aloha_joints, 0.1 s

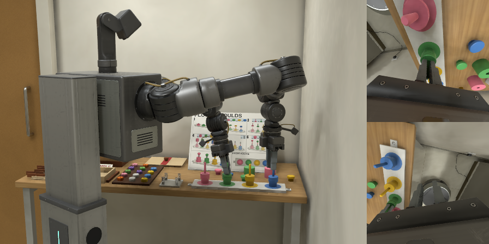R joints 112 49 -123 104 -70 9 -1, 504 -389 142, 1 0 -100, -59 -81 0, 24. L joints 91 -20 -111 55 -58 14 85, 538 -166 72, 2 -25 -97, 100 9 0, 8. Torso joints 731. Base. Camera -869 -1110 574, 75 63 -17, 64 -77 -1
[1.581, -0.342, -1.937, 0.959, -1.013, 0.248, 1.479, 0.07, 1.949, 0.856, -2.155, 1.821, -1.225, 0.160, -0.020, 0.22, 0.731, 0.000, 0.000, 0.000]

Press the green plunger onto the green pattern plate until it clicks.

[1.570, -0.345, -1.944, 0.948, -1.008, 0.248, 1.473, 0.00, 1.948, 0.855, -2.156, 1.819, -1.225, 0.160, -0.022, 0.22, 0.731, 0.000, 0.000, 0.000]
